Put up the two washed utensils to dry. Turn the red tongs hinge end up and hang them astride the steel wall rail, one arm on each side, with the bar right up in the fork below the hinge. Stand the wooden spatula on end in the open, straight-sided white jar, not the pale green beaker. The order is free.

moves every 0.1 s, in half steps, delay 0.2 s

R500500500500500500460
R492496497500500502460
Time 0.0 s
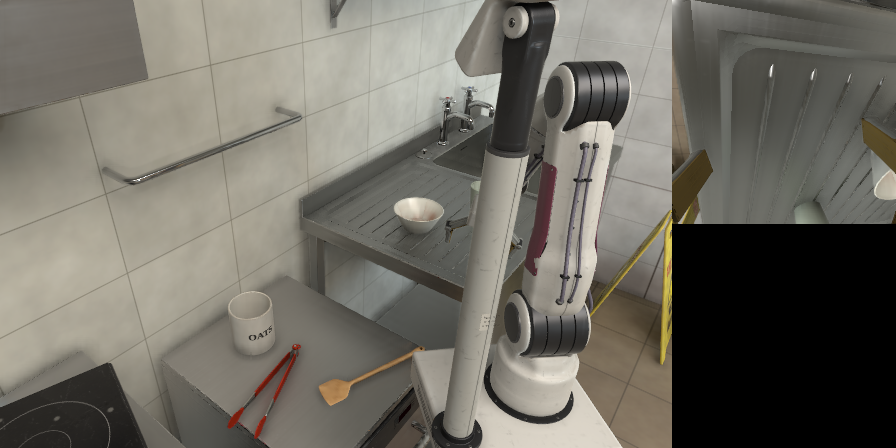C531 R589684525501590543405487530144

R481490493500502502460
R458478485501504506460
R433464475501508508460
R409458463502512512460
R390458455499514516460
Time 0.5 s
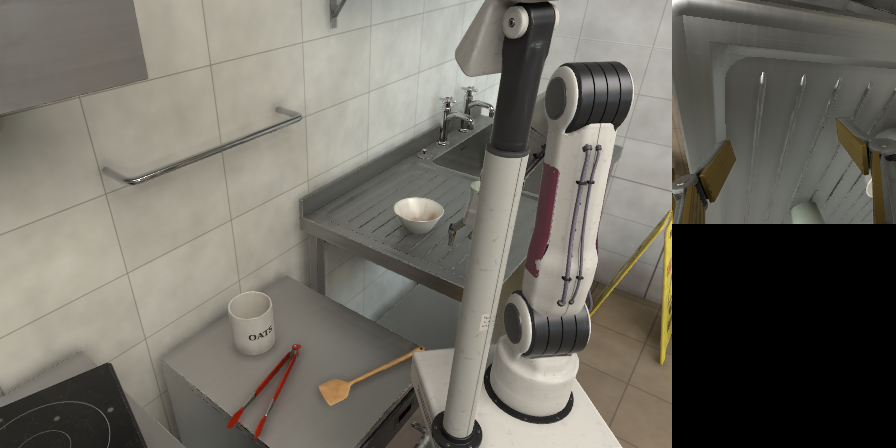C531 R586683523501590543406486531105

R381468450499516518460
R377480449497516520460
R376500451496516522478
R378518455496518522500
R385538461495518519500
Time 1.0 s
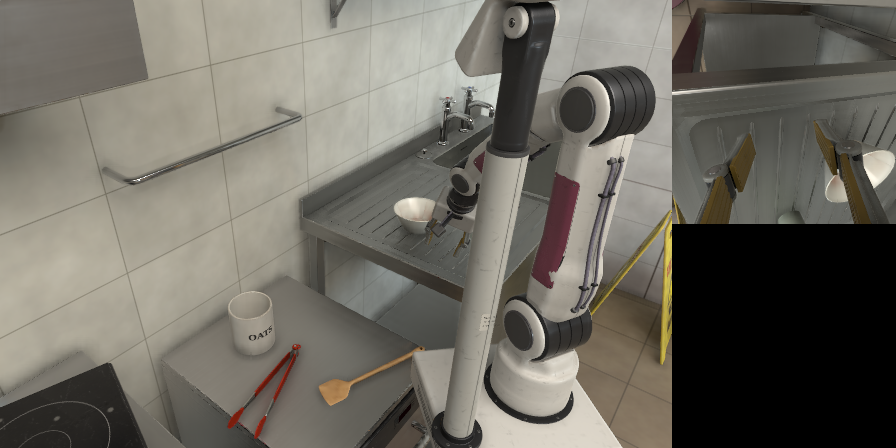C531 R564675515496590544411476540064

R394552468495516519500
R403564472493514519500
R412574471489512518500
R418582470487512518500
R418590458480512521500
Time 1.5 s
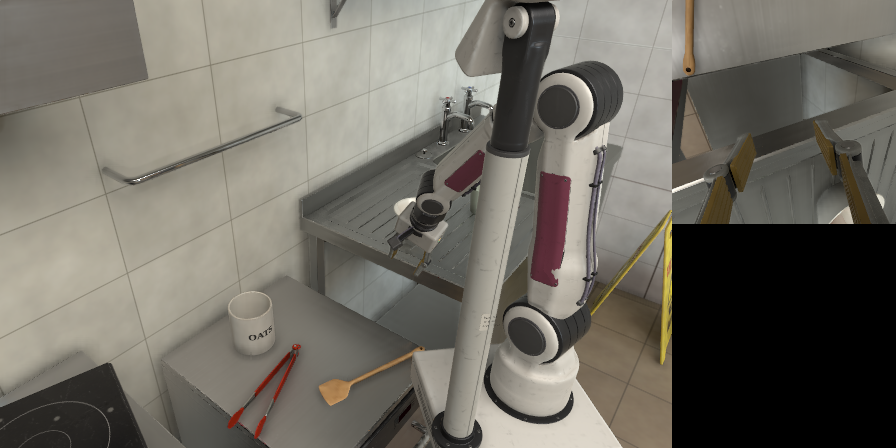C531 R540682507489590543421466552063

R414598443474512524500
R414600433467514527500
R416596429465514531500
R428588433460514532500
R446580436458514532500
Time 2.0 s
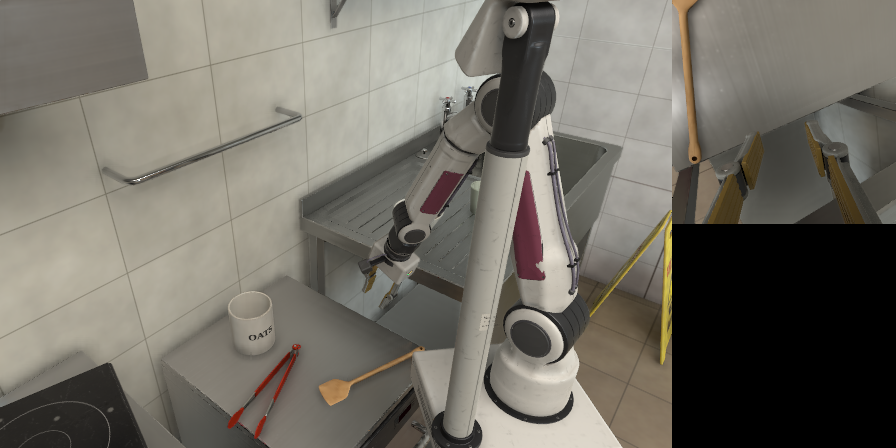C531 R522701498479593530432464564047

R474578439453512527500
R502576439447510524500
R532566438444508517500
R553556434443506513500
R557540436450502506500
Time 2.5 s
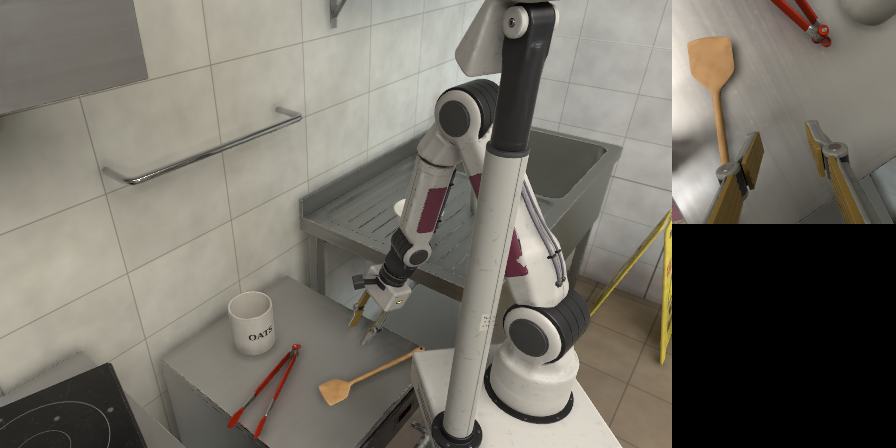C531 R512720484461592501447476581047

R549526447461500502500
R532512465476500500500
hold
hold
hold
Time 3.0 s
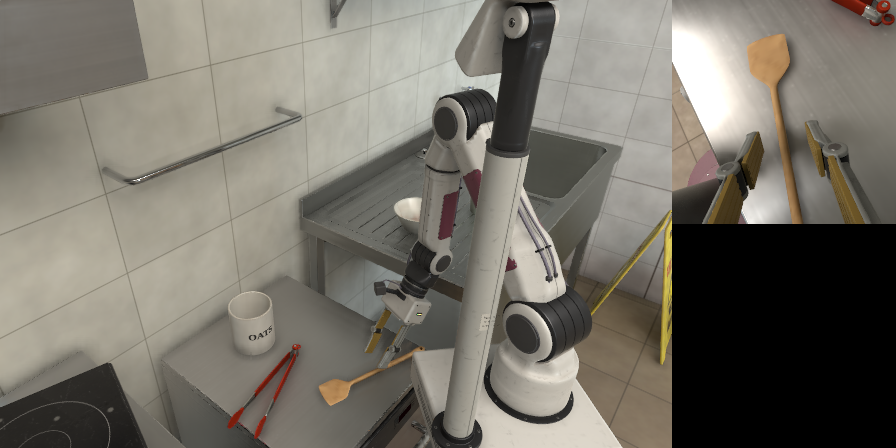C531 R522726473457587476449498586047

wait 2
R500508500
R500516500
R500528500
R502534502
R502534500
